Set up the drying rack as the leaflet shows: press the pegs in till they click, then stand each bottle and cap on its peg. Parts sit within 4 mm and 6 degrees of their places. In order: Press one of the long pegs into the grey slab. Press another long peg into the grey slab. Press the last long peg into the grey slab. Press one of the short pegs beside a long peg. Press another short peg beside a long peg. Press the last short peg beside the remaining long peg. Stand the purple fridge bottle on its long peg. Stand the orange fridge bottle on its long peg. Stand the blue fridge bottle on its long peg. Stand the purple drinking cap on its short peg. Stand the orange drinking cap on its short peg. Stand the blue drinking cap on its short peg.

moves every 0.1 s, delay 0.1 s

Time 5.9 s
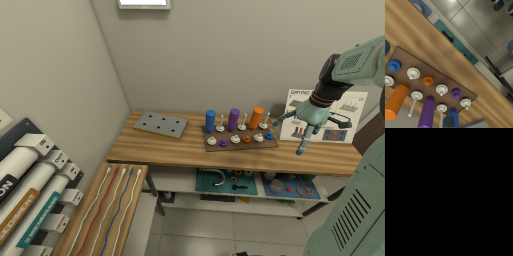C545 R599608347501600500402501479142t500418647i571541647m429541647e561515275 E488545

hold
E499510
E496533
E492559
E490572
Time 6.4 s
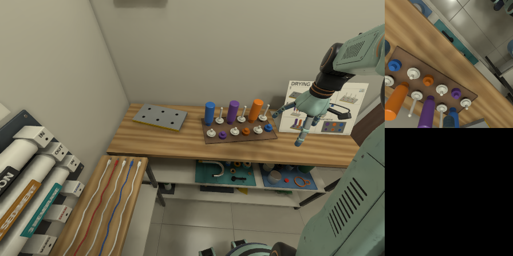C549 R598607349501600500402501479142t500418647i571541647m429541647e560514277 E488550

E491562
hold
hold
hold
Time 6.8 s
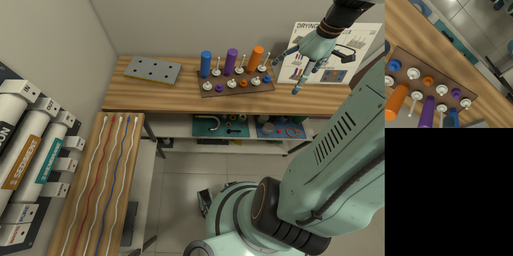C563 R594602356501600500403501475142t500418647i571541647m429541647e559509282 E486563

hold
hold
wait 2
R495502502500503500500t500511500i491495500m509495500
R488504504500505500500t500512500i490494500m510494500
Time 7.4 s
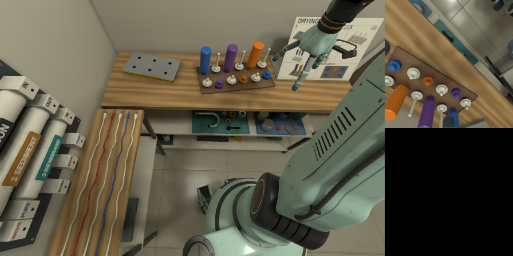C564 R593602356501600500403501476142t500418647i571541647m429541647e559509283 E486564

R481507506500506500500t500511500i490495500m510495500
R476509508500506500500t500507499i491495499m509495499
R474510510500506500500t500506500i491495500m509495500
R472511510500506500500t500505500i491494500m509494500
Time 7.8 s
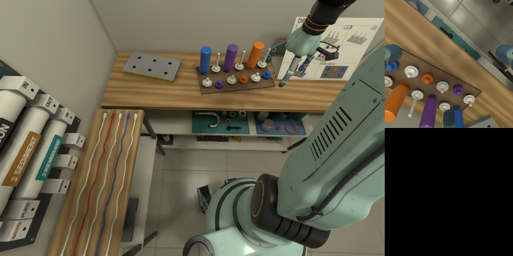C564 R584605360501600500401501484117t500432647i557533647m443533647e557510284 E486564

R471512510500506501500t500506500i490494500m510494500
R471511510500506501500t500507500i490494500m510494500
R472511510500506500500t500508500i490494500m510495500
R472511510500506500500t500508500i490494500m510494500
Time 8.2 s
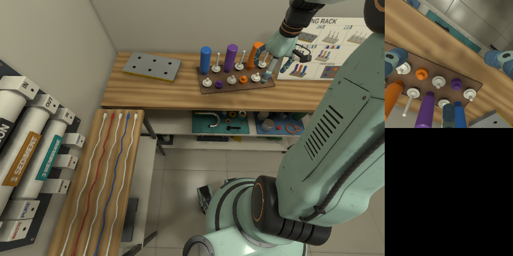C564 R572610364501600500400501494095t500440647i546526647m454526647e554511287 E486564

R472512510500506501500t500508500i490494500m510494500
R473514510500506501500t500508500i490494500m510494500
R476516509500506501500t500509500i489494500m511494500
R480518507500506500500t500511500i489494500m511494500
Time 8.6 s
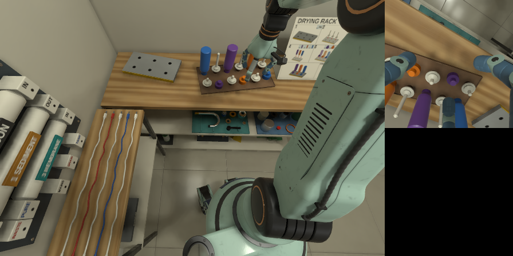C564 R560616369500600499400500503071t500450647i535520647m465520647e551513292 E486564

R488517504501506500500t500512500i489494500m511494500
R494514501501505501500t500512500i489494500m511494500
R498507500500503501500t500512500i490494500m511494500
R500502500500501500500t500513500i495497500m505497500
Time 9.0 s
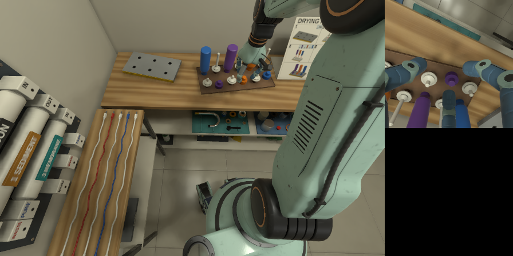C564 R555623370500600500401500511043t500464647i522513647m477513647e550516296 E486564

Rt500513500i495497500m504497500
Rt500507500i498499499m502498499
R500500500t500507497i488493495m512493495
Rt500503499i497498498m504498498 B507504496
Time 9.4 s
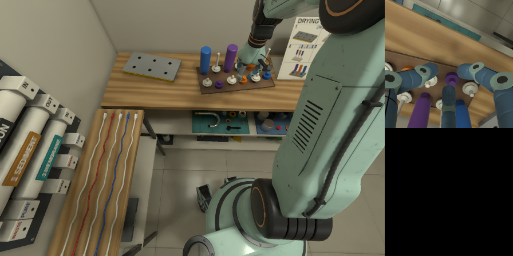C564 R555623370500600500401500512026t500477647i517510647m483510647e550516296 E486564

Rt500511495i487493493m513493493 B519511489
Rt500500501i505503502m495503502 B532519482
Rt500501500i499499500m501499500 B541525477
Rt500505498i494496497m506496497 B545527474
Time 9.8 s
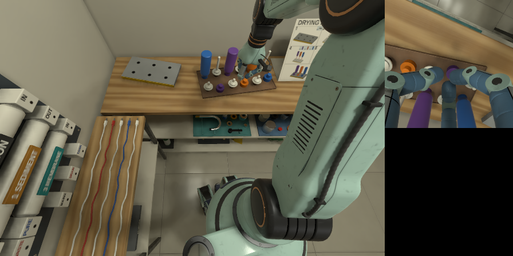C564 R555623370500600500401500512011t500483644i510506643m490506643e551516295 E486564

Rt500499501i505503502m495503502 B543526475
R501500500t500498502 B536522479
B525515485
B512507493
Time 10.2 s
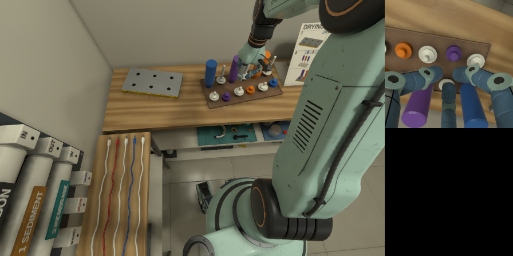C564 R555623370500600500401500512017t500482646i514508645m486508645e552516294 E486564

hold
hold
B500500499
B503502498
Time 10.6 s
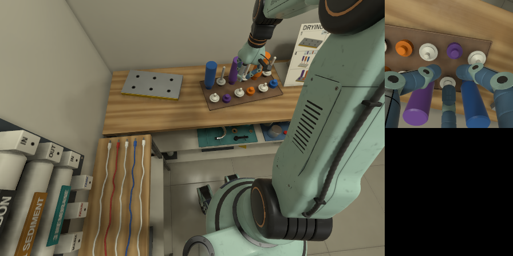C564 R555623371500600500401500512022t500481647i516509646m484509646e549516297 E486564

B504503498
B505503498
B505503497
B506503497
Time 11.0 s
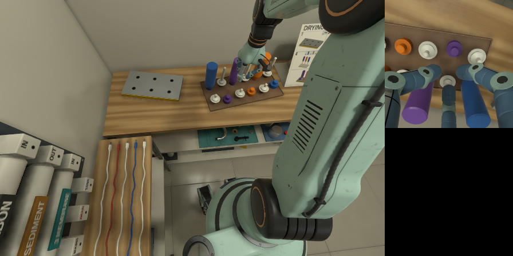C564 R555623370500600500401500512022t500481647i516509646m484509646e550516296 E486564

B506504496
B507504496
B507505496
B507505496
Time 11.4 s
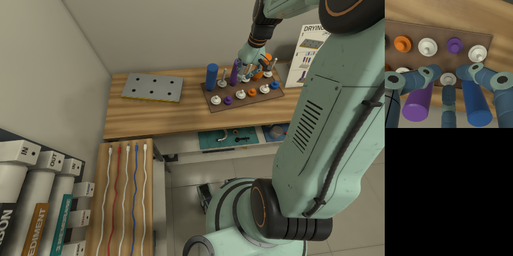C564 R555623370500600500401500512022t500481647i516509646m484509646e550516296 E486564

B508505495
B509505495
B509505495
B509505495
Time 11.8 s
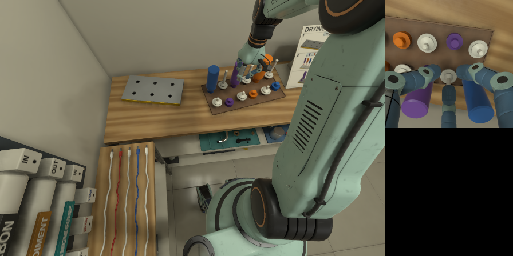C564 R555623370500600500401500512022t500481647i516509646m484509646e550516296 E486564

B509505495
B509506495
B508506495
B508506495
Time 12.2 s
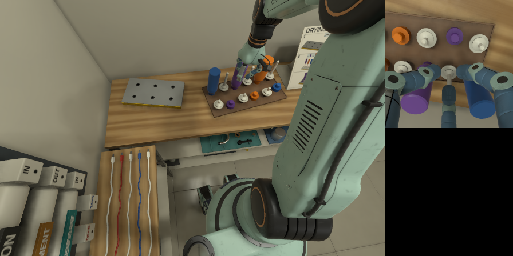C564 R555623370500600500401500512022t500481647i516509646m484509646e550516296 E486564

B509505495
B509505495
B509505495
B508505495
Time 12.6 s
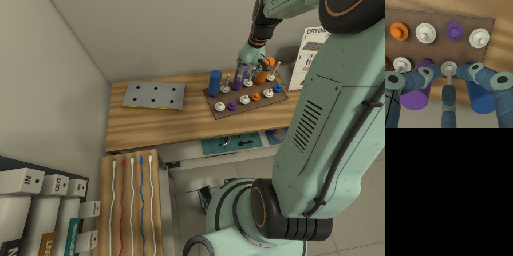C564 R555623370500600500401500512022t500481647i516509646m484509646e550516296 E486564

B507505495
B507504496
B507504496
B506504497
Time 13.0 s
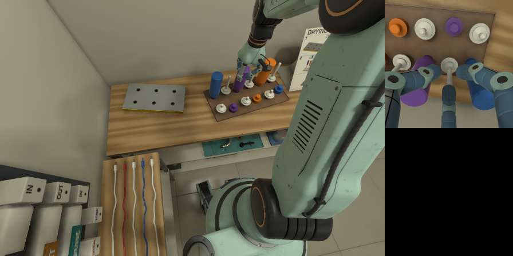C564 R555623370500600500401500512022t500481647i516509646m484509646e550516296 E486564

B505504497
B505503497
B504502497
B503502498
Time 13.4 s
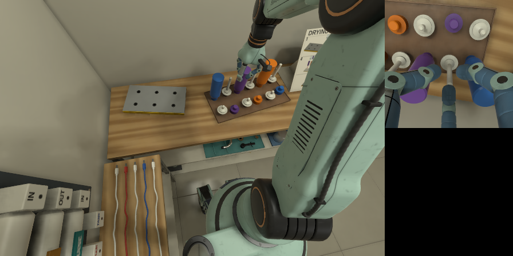C564 R555623370500600500401500512022t500481647i516509646m484509646e550516296 E486564

B503502499
hold
B501501499
hold
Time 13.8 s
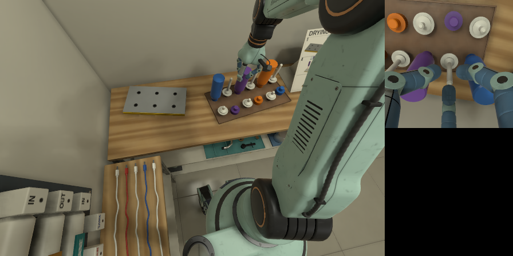C564 R555623370500600500401500512022t500481647i516509646m484509646e550516296 E486564

hold
hold
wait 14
R497503507500502500500
R493506515500503500500
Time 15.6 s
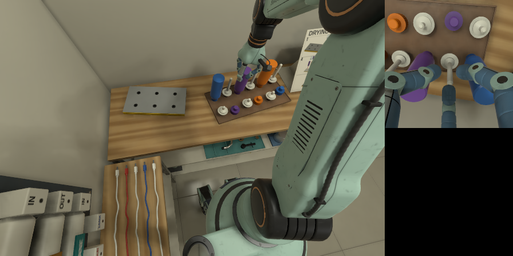C564 R555623370500600500401500512022t500481647i516509646m484509646e550516296 E486564

R489509522500503500500
R487510526500504500500
R488509523500503500500
R491507518501502500500
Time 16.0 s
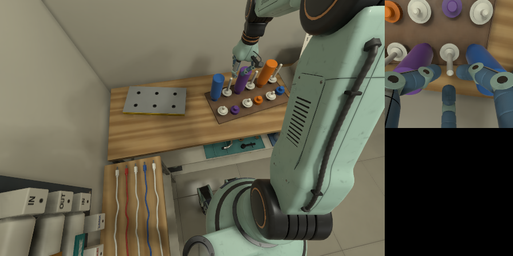C564 R551626379500600500401500517022t500481647i516509646m484509646e549521304 E486564

R495504509
R499501502500501500500
R500500500
hold
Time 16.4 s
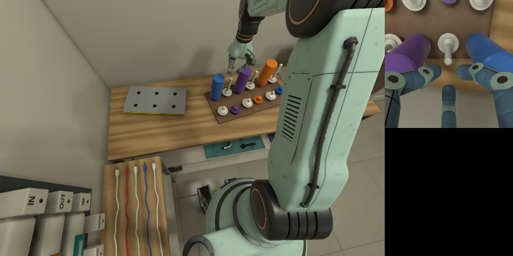C564 R548628384500600500402500519022t500481647i516509646m484509646e548524308 E486564

R500501500
R500509501
R500518502
R499524502
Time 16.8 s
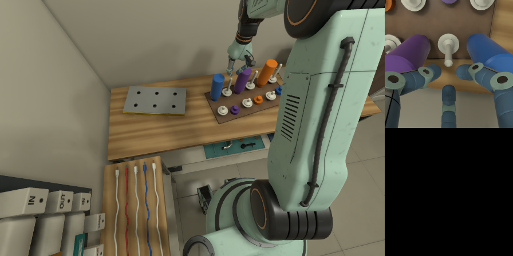C564 R548631384500600500402500519022t500481647i516509646m484509646e548525309 E486564

R499525501
R500520500
R500513500
R500506500
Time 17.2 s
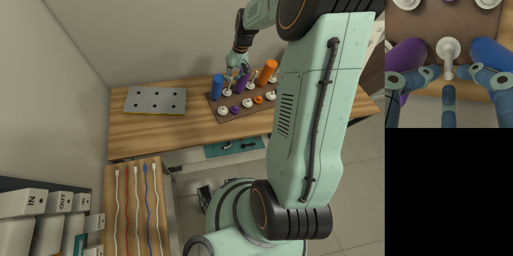C564 R548641385500600500402500519022t500481647i516509646m484509646e547529313 E486564

hold
hold
R500500500t500505500i497498500m503498500
R500501500
Rt500505500i496498500m504498500
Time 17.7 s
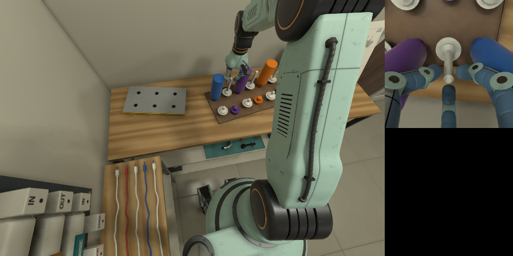C564 R548642385500600500402500519019t500483647i515509646m485509646e547530314 E486564

Rt500505500i496498500m504498500
Rt500505500i496498500m504498500
Rt500505500i496498500m504498500
Rt500499500i501500500m504498500
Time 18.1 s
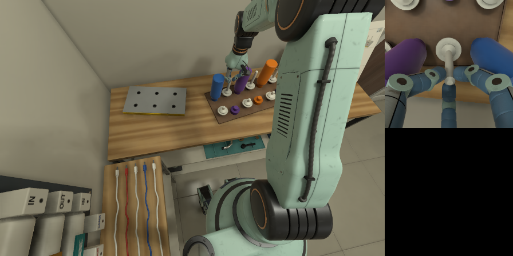C564 R548642385500600500402500519011t500488647i512508647m489507647e547530314 E486564

R500499500t500510494i487492492m512493492
R500490500t500521487i475485481m524486482
R500479500t500523486i473484479m525486480
R500465500t500520489i476486483m522487484
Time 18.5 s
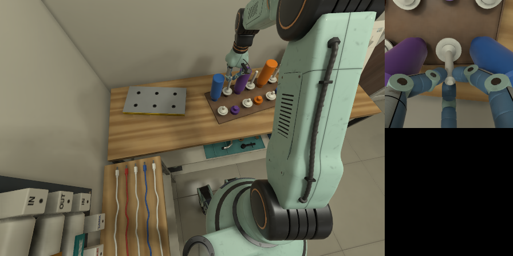C564 R548639385500600500402500519007t500489646i511507646m491505646e547529313 E486564

R499453500t500519489
R497447499500501500500t500520488i474485481m523486482
R494446498500503500500t500522486i472483478m526485479
R490447497499504500500t500525483i469482474m528483475
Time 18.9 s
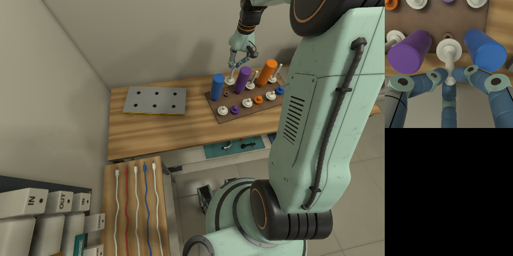C564 R547618385500600500402500521006t500490646i511507646m491506646e547522306 E486564

R486449496499505500500t500526482i468481472m530482473
R479459495500505500500m530483474
R472471493500505500500
R464489491499506500500t500523485i470483476m527484477
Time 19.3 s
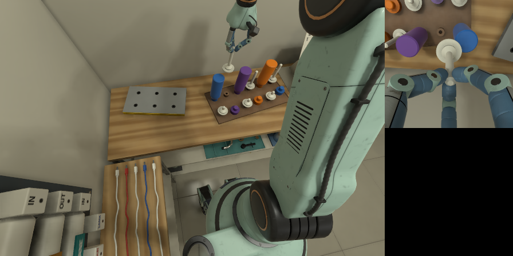C564 R539598382500600501404500528006t500490646i511507646m491506645e545517298 E486564

R457506490499506501500t500518489i476486483m521487484
R453516492500505501500
R450518495500505500500t500519488i474485481m523486482
R448519498500505500500t500519489i476486482m522487483
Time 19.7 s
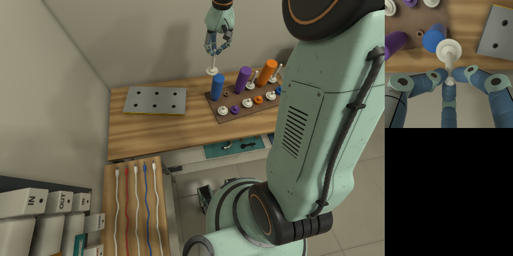C564 R520600379500600500407500536006t500490646i511507646m491506645e540517297 E486564

R449518502500505501500t500520488i474485481m523487482
R449518506500505501500t500519489i476486482m522487484
R450519508500505501500t500521487i473484479m525486481
R453524509500505501500t500523485i470482476m527484477
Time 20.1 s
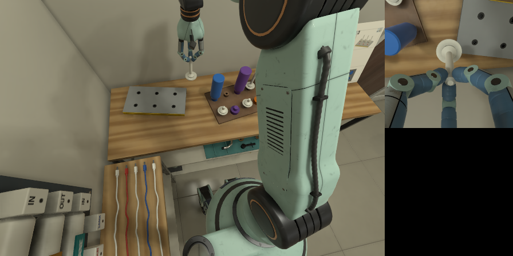C564 R497609380500600500410500543006t500490646i511507646m491506645e530523302 E486564

R458531508500506500500t500526483i468481473m530483474
R467540507500506500500
R476545505501505501500
R486542503501504501500i468481472
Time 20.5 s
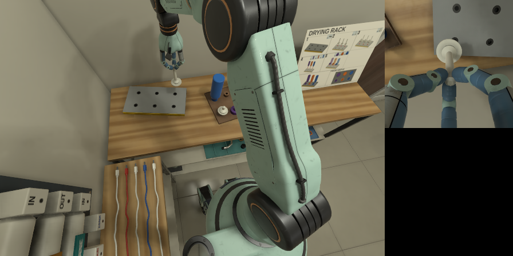C564 R480624384501600499414501551006t500490646i511507646m491506645e520534311 E486564

R494533501
R499519500500501501500
hold
Rt501520487i473484479m524486481
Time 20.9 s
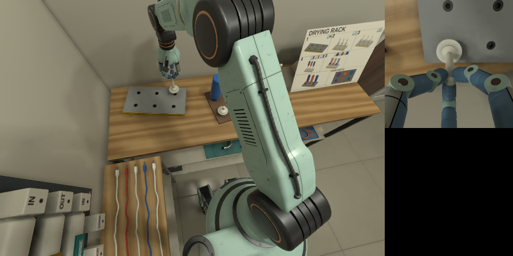C564 R477636384500600500416500554006t500490646i511507646m491506645e516540314 E486564

Rt501518489i476486482m522487484
Rt501518489
R501503500t501518489
R501505500
R501506500
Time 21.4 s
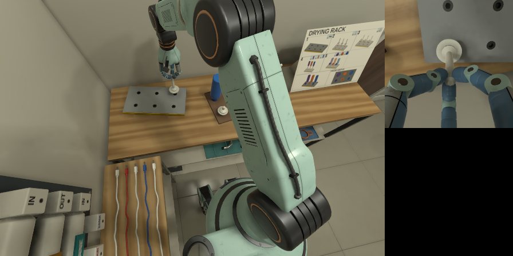C564 R478636384500600500416500554006t500490646i511507646m491505645e516540315 E486564

R500505500
R500505500
R500505500
R500505500
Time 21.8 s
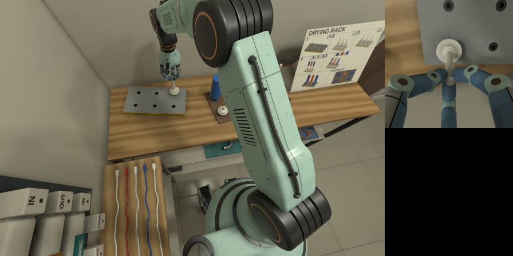C564 R478638384500600500416500554006t500490646i511507646m491505645e516541315 E486564

R500505500
R500506500
R500507500t501521487i473484479m525486481
R500508499t501523485i470483476m528485477
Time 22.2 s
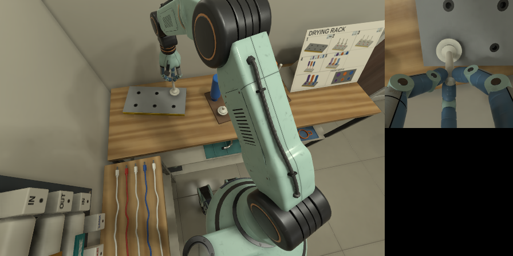C564 R478640385500600500416500554006t500490646i511507646m491505645e516542316 E486564

R500508499t501525483i468481472m530483474
R500509500t501525483
R500510500t501525483
R500511500t501525483i468482473
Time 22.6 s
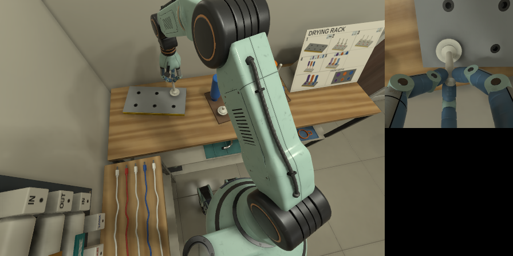C564 R478642385499600500416499554006t500491645i511507645m491506645e516542316 E486564

hold
R500504499
R500501499
R500499500t501525484
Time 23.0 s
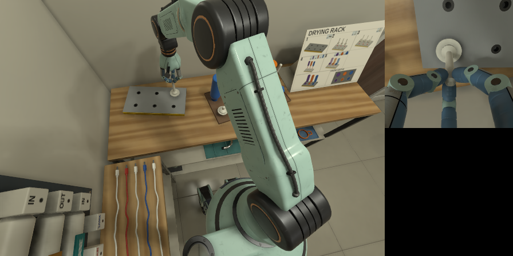C564 R478643385499600500416499554006t500491645i511507645m491506645e515543316 E486564

R500498500
R500498500t501521487i472484478m526486480
Rt501520487i473484479m525487481
Rt501523485i470483476m528485477
Rt501525483i468481472m530483474
Rt501516491i479488485m520489486
R500499500t500503499i496498498m504498498
R500500500t500498500i501501500m499501500
Rt500496500i503502500m497502500
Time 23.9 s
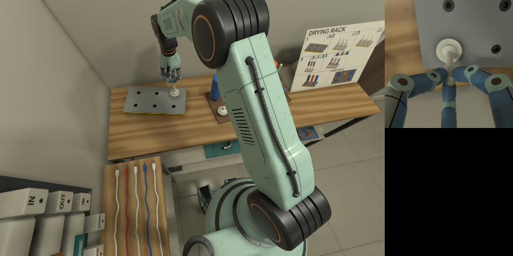C564 R478642384500600500416500554008t500489646i512507646m490506646e516543316 E486564

R500496500t500494500i504502500m495503500
R501486500t500493500i505503500m494503500
R505476500t500495500i503502500
R516471501i501500500
